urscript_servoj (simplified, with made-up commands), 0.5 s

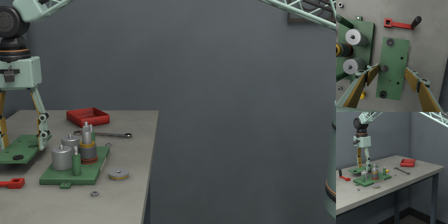R joints 54 64 56 0 62 -90, 641 -827 57, -1 2 -100, 59 -81 -2, 95. Torso joints 149. Base. Camera 1315 198 440, -78 -58 -25, -60 80 0
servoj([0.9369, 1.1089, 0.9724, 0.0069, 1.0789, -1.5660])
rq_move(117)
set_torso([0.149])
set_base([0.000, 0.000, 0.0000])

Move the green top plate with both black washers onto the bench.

servoj([0.9383, 1.1410, 0.9762, 0.0042, 1.0260, -1.5662])
rq_move(133)
